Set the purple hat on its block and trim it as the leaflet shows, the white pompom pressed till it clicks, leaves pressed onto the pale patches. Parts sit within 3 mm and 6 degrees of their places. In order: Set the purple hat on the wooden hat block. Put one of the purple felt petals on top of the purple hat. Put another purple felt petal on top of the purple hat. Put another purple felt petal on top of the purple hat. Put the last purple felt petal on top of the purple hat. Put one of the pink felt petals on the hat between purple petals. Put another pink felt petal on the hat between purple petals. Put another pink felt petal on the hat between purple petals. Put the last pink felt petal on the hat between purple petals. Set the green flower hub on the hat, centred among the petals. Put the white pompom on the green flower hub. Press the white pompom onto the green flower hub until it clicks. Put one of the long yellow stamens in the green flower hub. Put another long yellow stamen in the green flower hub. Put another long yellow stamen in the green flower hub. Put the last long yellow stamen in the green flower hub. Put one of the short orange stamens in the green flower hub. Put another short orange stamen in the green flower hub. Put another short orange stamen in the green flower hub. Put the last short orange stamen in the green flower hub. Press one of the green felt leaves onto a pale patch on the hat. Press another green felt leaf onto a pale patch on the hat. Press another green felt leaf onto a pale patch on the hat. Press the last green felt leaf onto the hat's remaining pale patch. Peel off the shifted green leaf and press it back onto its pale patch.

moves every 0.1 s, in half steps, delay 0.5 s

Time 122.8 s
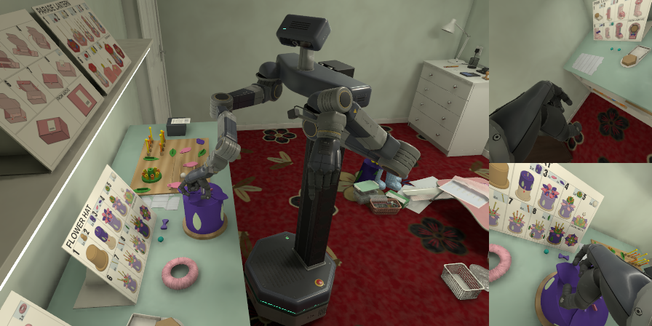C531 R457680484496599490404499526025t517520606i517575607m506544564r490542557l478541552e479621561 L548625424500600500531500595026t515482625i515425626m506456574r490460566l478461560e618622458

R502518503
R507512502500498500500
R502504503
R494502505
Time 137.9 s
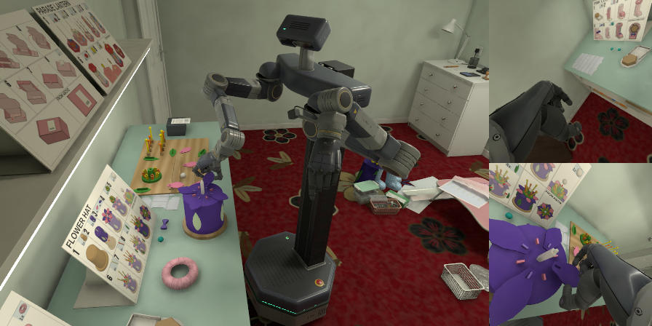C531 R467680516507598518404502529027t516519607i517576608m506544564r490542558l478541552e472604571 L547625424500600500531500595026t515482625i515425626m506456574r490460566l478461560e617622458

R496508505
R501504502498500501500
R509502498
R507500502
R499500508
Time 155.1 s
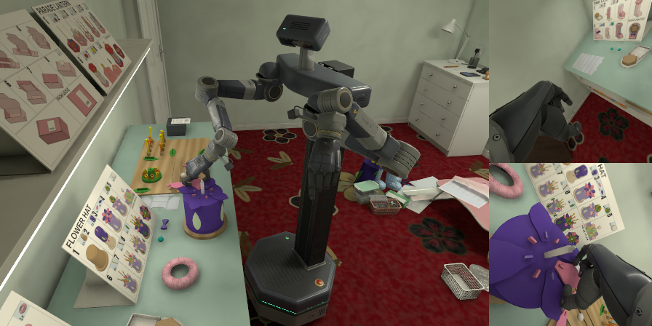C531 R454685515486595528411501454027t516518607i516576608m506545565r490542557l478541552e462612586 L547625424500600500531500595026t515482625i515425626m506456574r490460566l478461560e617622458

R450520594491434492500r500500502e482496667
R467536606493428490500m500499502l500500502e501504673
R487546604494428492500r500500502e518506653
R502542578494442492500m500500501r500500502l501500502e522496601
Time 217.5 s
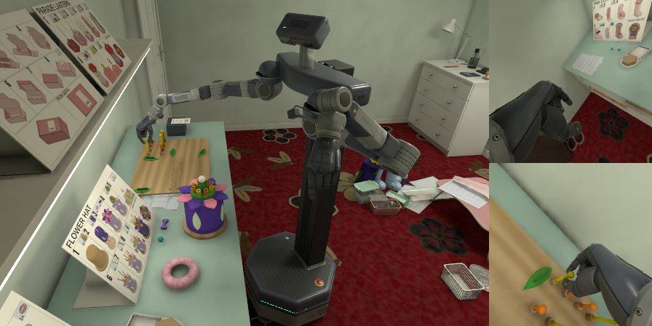C531 R371700634501600499406501466002t515535624i516560625m506543574r490540566l478539560e471636655 L547625424500600500531500595026t515482625i515425626m506456574r490460566l478461560e618622458

Rt501507497i501493497m500500497r500500497
R501498502t500508498i501493498m500500497l501500497
R501486502t501507498m500500497r500500497
R503472500m500500497r500500497l500500497e499482506
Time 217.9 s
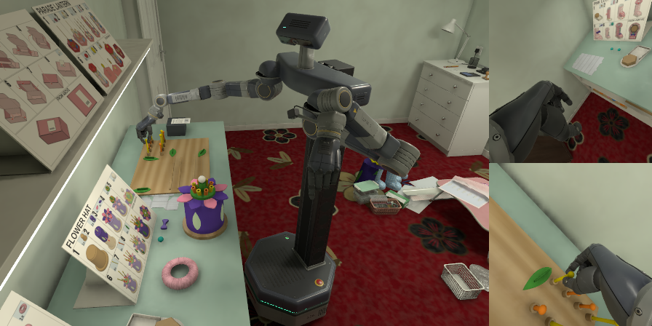C531 R371700634501600499406501466000t515538625i516558626m506543574r490540566l478539560e470636655 L547625424500600500531500595026t515482625i515425626m506456574r490460566l478461560e618622458

R503466500m500500497r500500497e500476507
R503466498
R515466477m500500497r500501497l500501498
R529462451499498498500
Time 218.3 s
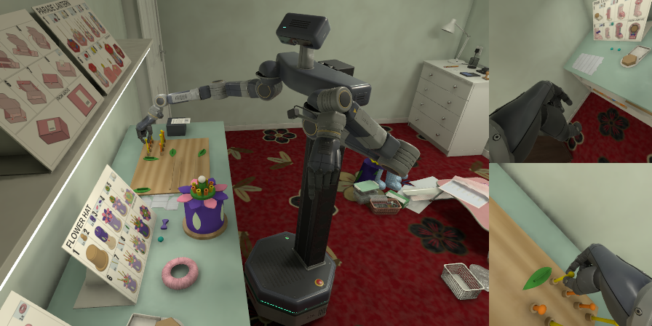C531 R371700634501600499406501466000t515539624i516557625m506544571r490540564l479539557e470636655 L547625424500600500531500595026t515482625i515425626m506456574r490460566l478461560e618622458

R543458426496498495500
R553454407496498495500m500501498r499501499l500501499e506456515
R557456399496496495500e499452506
R558458400497496492500e496458498
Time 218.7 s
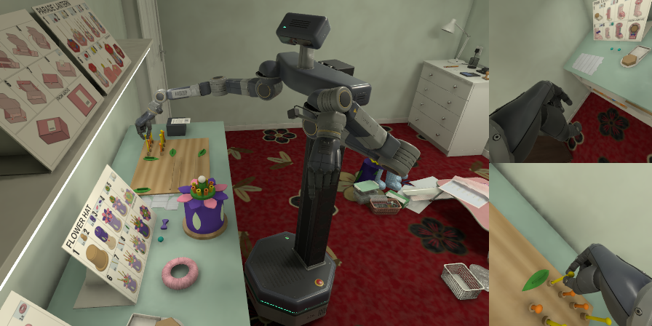C531 R372692632501600499406500466000t515539624i516556625m506544568r491540560l479539554e471631658 L547625424500600500531500595026t515482625i515425626m506456574r490460566l478461560e618622458

R558458400497496492500e493462490
R557458399496498495500e487462482
R557458396496498495500e485462476
R557460396495496494500e481464467
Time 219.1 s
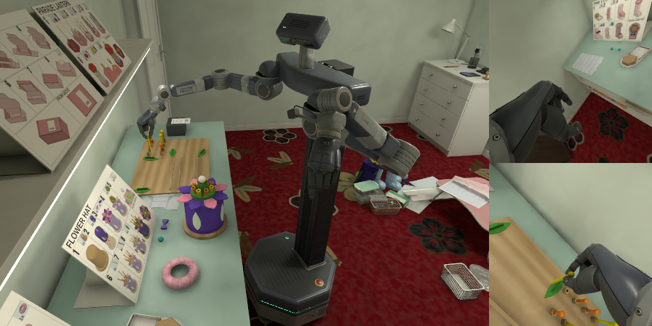C531 R383682613504600497407502464000t515539624i516556625m506545565r490541558l478541553e473622662 L547625424500600500531500595026t515482625i515425626m506456574r490460566l478461560e618622458

R559460397495496494500
R557460399497498492500
R557462399498498494500e476470451
R558462400496496495500e477468445
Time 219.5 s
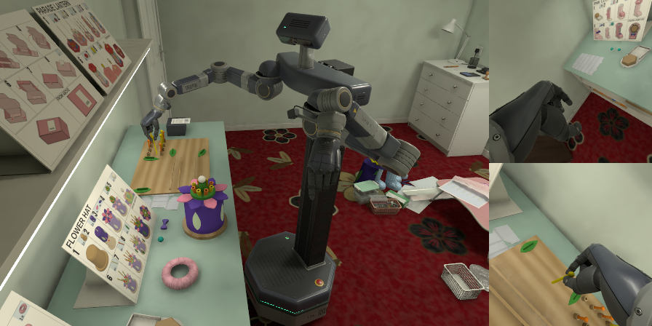C531 R394674592508600495408505462000t515539624i516556625m506545565r490542558l478541553e472615660 L547625424500600500531500595026t515482625i515425626m506456574r490460566l478461560e618621458

R560462399496496495500e478472439
R559462397495496494500e477478432
R559464397495496494500e480480428
R557464399496498495500e483480423
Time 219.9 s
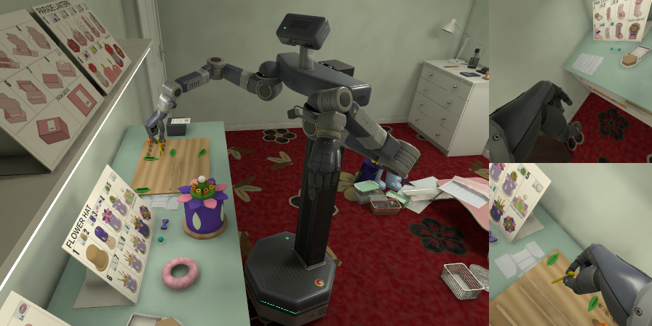C531 R409664566513599493409509460000t515539624i516556625m506545565r490542558l478541553e466606649 L547625424500600500531500595026t515482625i515425626m506456574r490460566l478461560e618622458

R558464400498498494500e487484418
R558464400498496494500e492486414
R560468399496496495500e497488411
R558470400496498495500e502490412
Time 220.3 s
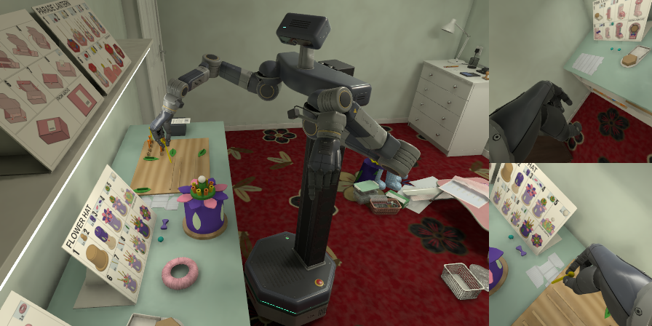C531 R421657546517598491410512457000t515539624i516556625m506545565r490542558l478541553e463601639 L547625424500600500531500595026t515482625i515425626m506456574r490460566l478461560e618622458

R550478416496498495500e505496422
R539488439
R523496471
R506498495
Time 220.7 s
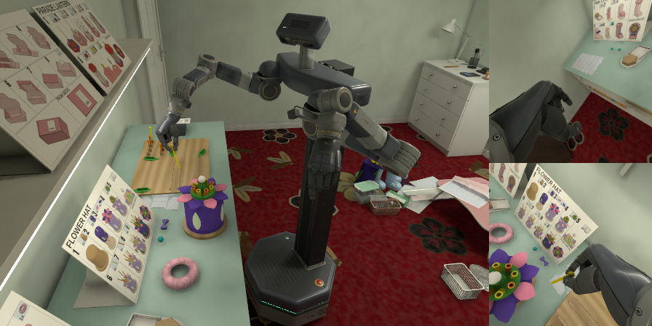C531 R435649519522597490412515455000t515539624i516556625m506545565r490542558l478541553e460596616 L547625424500600500531500595026t515482625i515425626m506456574r490460566l478461560e618622458

hold
hold
hold
hold
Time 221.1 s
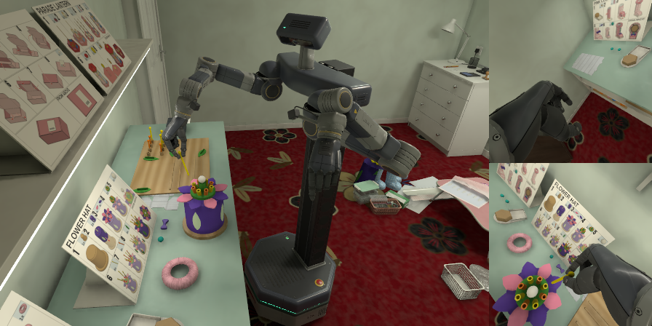C531 R444646505524596489413517454000t515539624i516556625m506545565r490542558l478541553e461595603 L548625424500600500531500595026t515482625i515425626m506456574r490460566l478461560e618622458

R508512504499500498500
R514526505
R514530505
R511528502
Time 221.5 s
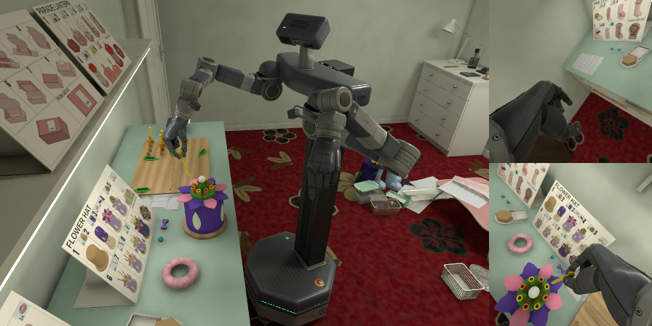C531 R444646505524596488413516454000t515539624i516556625m506545565r490542558l478541553e461595603 L547625424500600500531500595026t515482625i515425626m506456574r490460566l478461560e618622458

R508524501
R508520501e499504496
R508518501e499502496
R507516500e499506496
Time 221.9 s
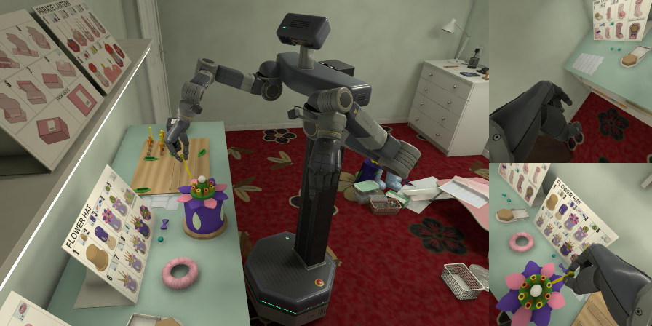C531 R446650505525596488413517454000t515539624i516556625m506545565r490542558l478541553e461597603 L548625424500600500531500595026t515482625i515425626m506456574r490460566l478461560e618622458

R506516501e499506496
R506514501
R504508502
hold
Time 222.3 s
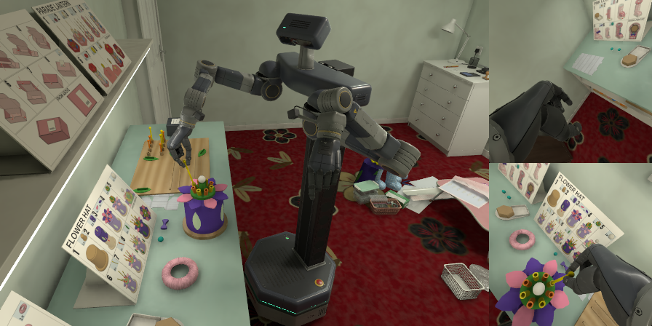C531 R447655505525596488413517454000t515539624i516556625m506545565r490542558l478541553e460599603 L547625424500600500531500595026t515482625i515425626m506456574r490460566l478461560e618622458

hold
hold
hold
hold
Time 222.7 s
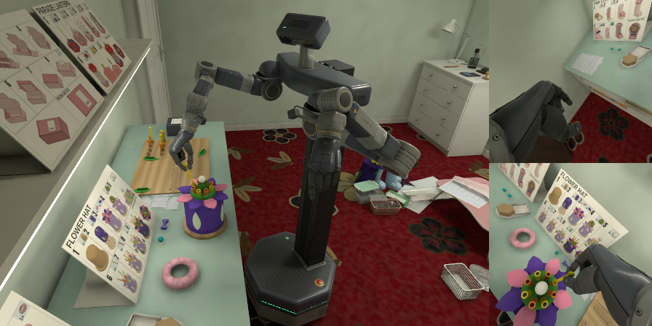C531 R448659504525596488413517453000t515539624i516556625m506545565r490542558l478541553e460600602 L547625424500600500531500595026t515482625i515425626m506456574r490460566l478461560e618622458

R502500506
hold
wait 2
Rt501503499i501497499
Rt501500500i500499500
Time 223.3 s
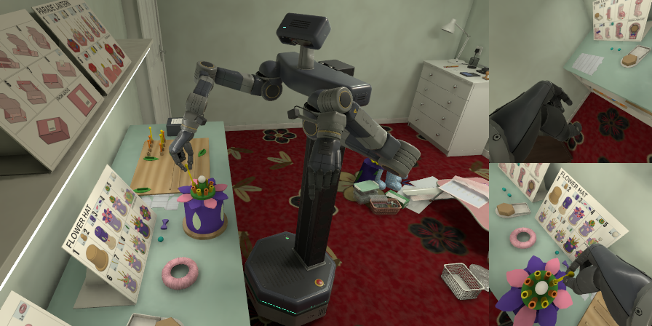C531 R448659504525596488413517454000t515539624i516556625m506545565r490542558l478541553e460600603 L547625424500600500531500595026t515482625i515425626m506456574r490460566l478461560e618622458

Rt500498500i500502500
Rt499497500i499503500
Rt499496500i499504500
Rt500492500i499508500m500500502r500500502l500500502
Rt500492500m500501503r500500503
Rm500499506r500500504l501498503
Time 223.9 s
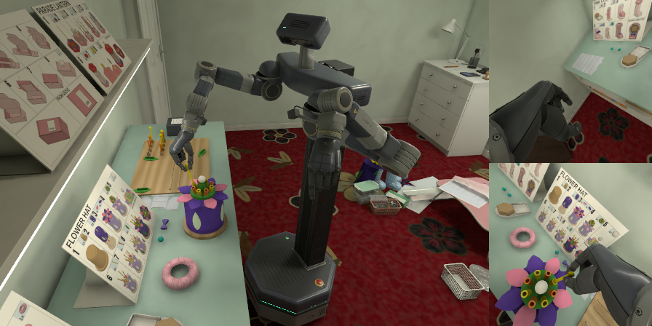C531 R448659505525596488413517454000t516538624i516557626m506545565r490542558l478541553e460600603 L547625424500600500531500595026t515482625i515425626m506456574r490460566l478461560e618622458

Rm500499505r500500504l501498503
Rm500500503l500500503
R498490504m500500502r500500502l500500503
R494474505m500500502r500500502
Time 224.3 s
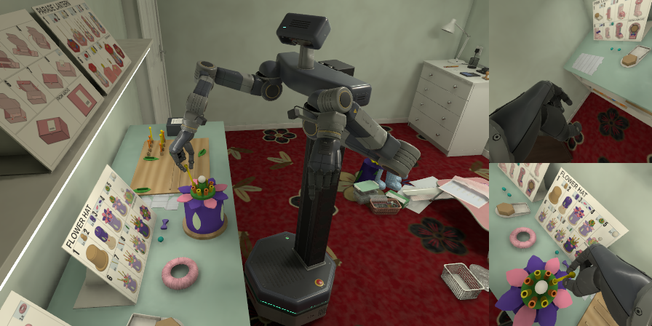C531 R448659505525596488413517454004t515534625i515561625m506545565r490541558l478541553e460600603 L547625424500600500531500595026t515482625i515425626m506456574r490460566l478461560e618622458

R490462507
R490458507m500500502r500499501
R487472522500498500500t500499500i500501500r500499501
R480496547501498502500e497496540
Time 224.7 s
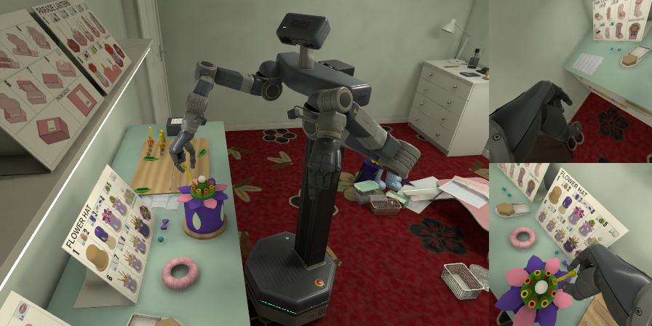C531 R448659505525596488413517454012t515528624i515566625m506544571r490541563l479539557e460600603 L547625424500600500531500595026t515482625i515425626m506456574r490460566l478461560e618622458

R470516577502498503500e497498567
R461526603501498504500e498506588
R456528616502496506500e503512602
R455528618502496506500e509516597
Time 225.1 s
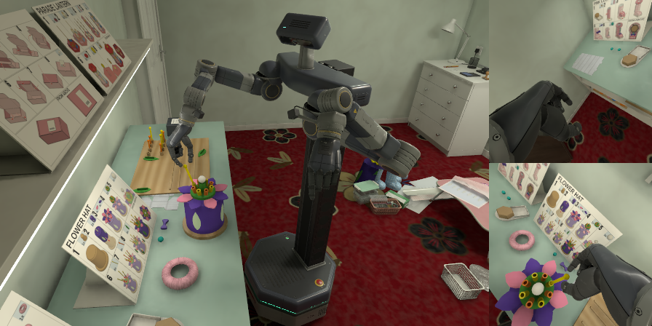C531 R446652505525596488413517454012t515528624i515566625m507544573r490541565l478539559e460598604 L547625424500600500531500595026t515482625i515425626m506456574r490460566l478461560e618622458

R456528616504498505500e517518594
R457528614504498505500e523520592
R457530614502496506500e527524584
R456530616502496506500e533526582
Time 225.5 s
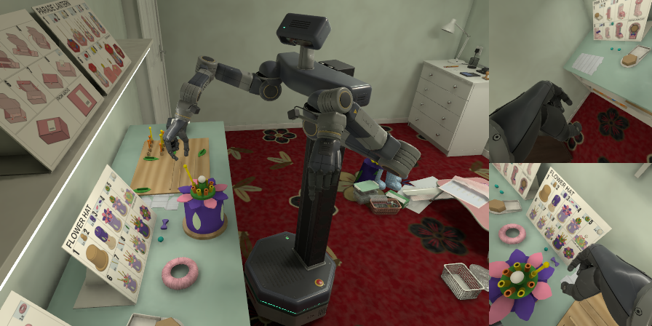C531 R440654521523597490413515452013t515527624i515567625m507544574r490540566l478539559e460598618 L547625424500600500531500595026t515482625i515425626m506456574r490460566l478461560e618622458

R456528616504496505500e536528576
R455528615504498505500e537530567
R455530615502498506500e539530560
R455528615502496506500e541532556
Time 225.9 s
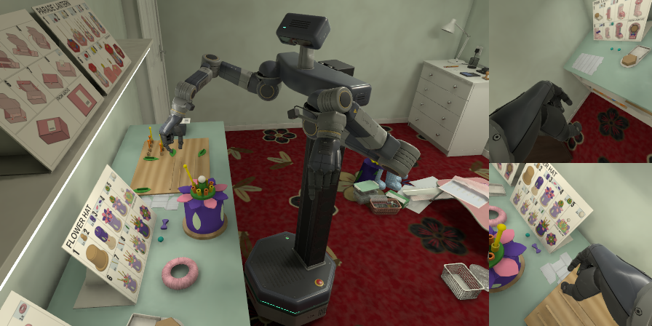C531 R428662549518598492414512450014t515527624i515567625m507544574r490540566l478539559e465603645 L548625424500600500531500595026t515482625i515425626m506456574r490460566l478461560e618622458

R457528614502496506500e536538546
R457528614502498506500e533540538
R456528616502498506500e530540530
R456528616502496506500e524538522
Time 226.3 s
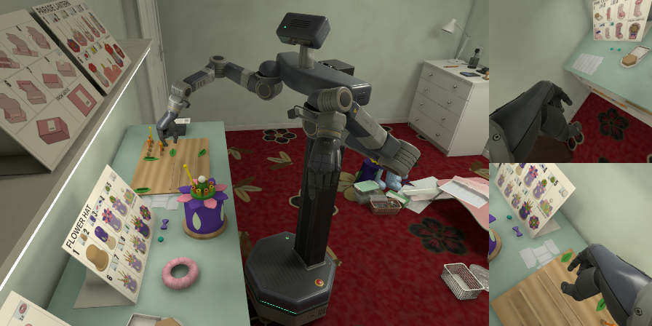C531 R418668572515599494415510449014t515527624i515567625m507544574r490540566l478539559e471608658 L547625424500600500531500595026t515482625i515425626m506456574r490460566l478461560e618622458

R457530614504496505500e518538514
R457528614505496506500e510538507
R457528614503496508500e507536502
R455528615502498506500e501534494
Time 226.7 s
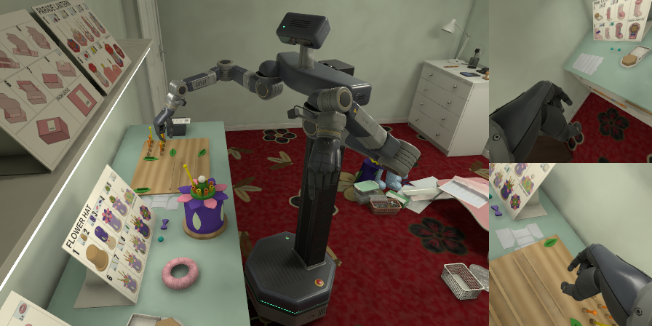C531 R408674598510599496416506447014t515527624i515567625m507544574r490540566l478539559e480616669 L547625424500600500531500595026t515482625i515425626m506456574r490460566l478461560e618621458

R460526604502498506500e491528487
R469522582502498506500e487520485
R480514554502498503500
R493504525
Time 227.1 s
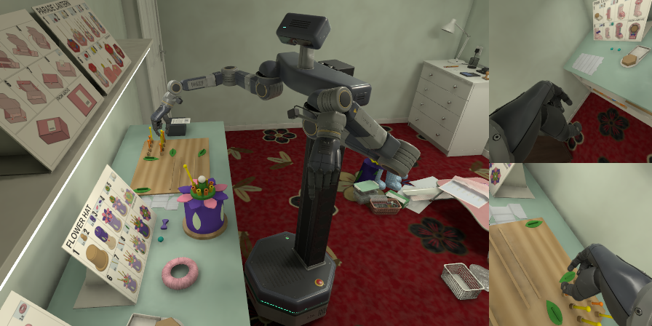C531 R397681623507600498417504444014t515527624i515567625m507544574r490540566l478539559e485624673 L547625424500600500531500595026t515482625i515425626m506456574r490460566l478461560e618622458

hold
hold
hold
R502498499
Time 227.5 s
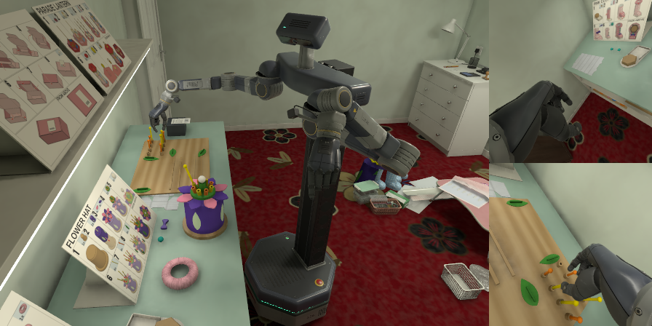C531 R388687646502600498418501443014t515527624i515567625m507544574r490540566l478539559e483631671 L547625425500600500531500595026t515482625i515425626m506456574r490460566l478461560e618622458

R500498497
hold
hold
hold
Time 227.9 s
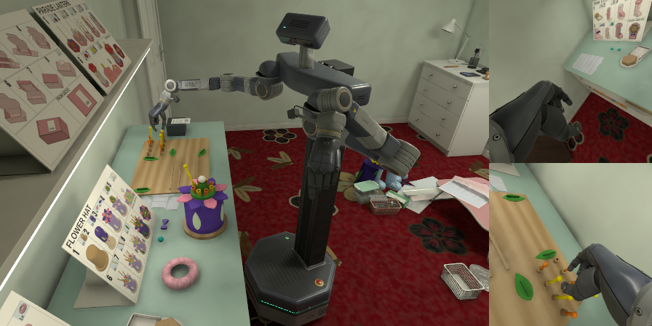C531 R387688649502600499418501443014t515527624i515567625m507544574r490540566l478539559e483631670 L547625424500600500531500595026t515482625i515425626m506456574r490460566l478461560e618622458

hold
Re499518496
R502498499e501532492
Re500532490
Re500526490
hold
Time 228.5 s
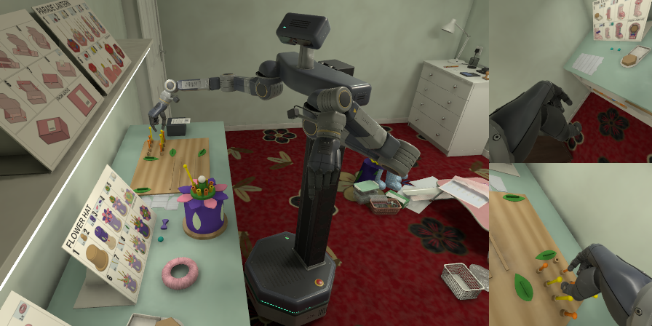C531 R387688649502600499418501443014t515527624i515567625m507544574r490540566l478539559e482631670 L547625424500600500531500595026t515482625i515425626m506456574r490460566l478461560e618622458

hold
hold
R504516502
R506534501
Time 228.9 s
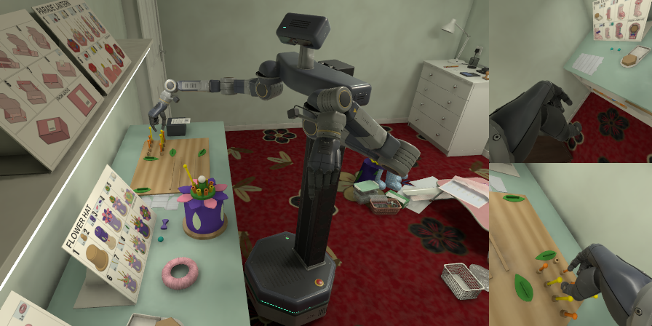C531 R387688648502600499418501443014t515527624i515567625m507544574r490540566l478539559e483638668 L547625424500600500531500595026t515482625i515425626m506456574r490460566l478461560e618622458

R504538499
R502534499
R503532500
R503530500500500500500t500505500i500496500
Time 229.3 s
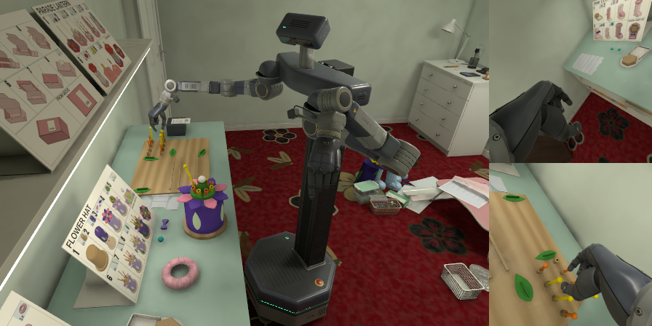C531 R387688648502600499418501443014t515527624i515567625m507544574r490540566l478539559e483639668 L547625424500600500531500595026t515482625i515425626m506456574r490460566l478461560e618622458

R503516500i500495500
R502504499t500505500i500495500
Rt500505500i501494500
Rt500504500i501495500
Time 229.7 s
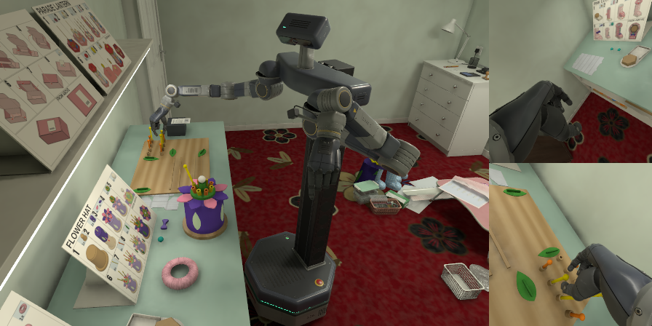C531 R387696648502600499418501443014t515527624i515567625m507544574r490540566l478539559e483642667 L547625425500600500531500595026t515482625i515425626m506456574r490460566l478461560e618622458

Rt500505500i501494500
Rt500505500i500494500
Rt500505500i500495500
Rt500502499i500497499
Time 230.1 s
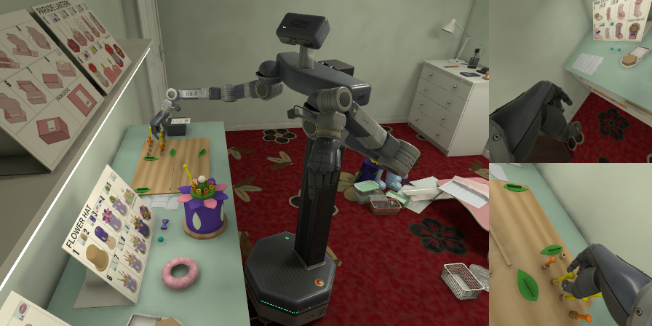C531 R387700648502600499418501443007t515532624i515563626m507544574r490540566l478539559e483644666 L547625424500600500531500595026t515482625i515425626m506456574r490460566l478461560e618622458

Rt500506497i501493497m500499498r500500498l501500499
R503498500m500500497r500500497l501500497
R503486500t501509498i501492498m500500497
R501472502m500500497r500500497
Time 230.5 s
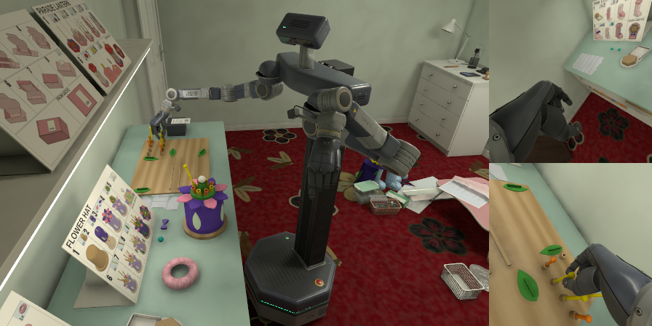C531 R387700648502600499418501443000t515537625i516557626m507544574r490540566l478539559e483644666 L547625424500600500531500595026t515482625i515425626m506456574r490460566l478461560e618622458

R501466502m500500497r500500497l500500498
R506466498i501492497m500500497l500500498
R525462484502498499500m500500497r500501497l500501498
R548458464502496499500m500500497l500501498
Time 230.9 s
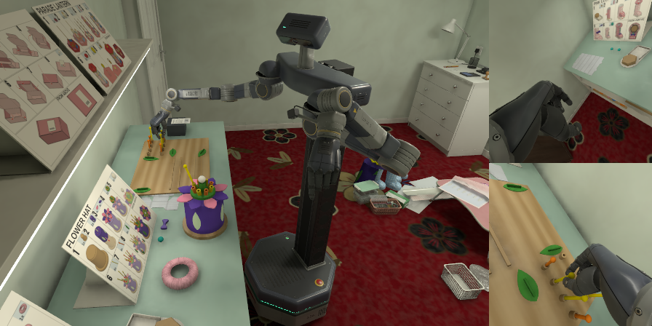C531 R387700648502600499418501443000t515537624i516555625m507544572r490540564l479539557e483644666 L547625424500600500531500595026t515482625i515425626m506456574r490460566l478461560e618622458

R563450437503494498500m500500497r500501498e536488533
R568444410502492496500e525476527
R566442397502492496500e513472518
R562444392505492496500m500501499r500501499l500501499e498472507
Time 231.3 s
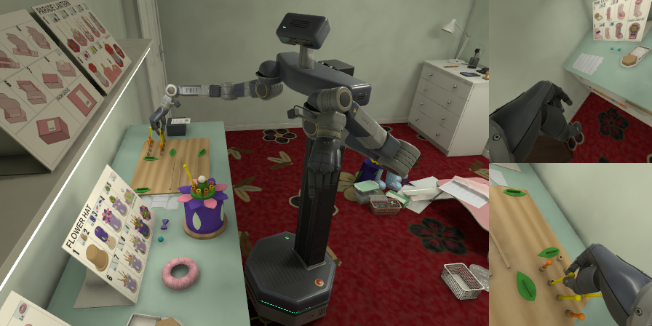C531 R387693648502600499418501443000t515538625i516555626m507544569r490540561l479540555e483642667 L547625424500600500531500595026t515482625i515425626m506456574r490460566l478461560e618622458

R559448387505492496500e483468497
R556450387502492496500e472466489
R555450385502492496500e464464482
R555450385503492498500e452458468
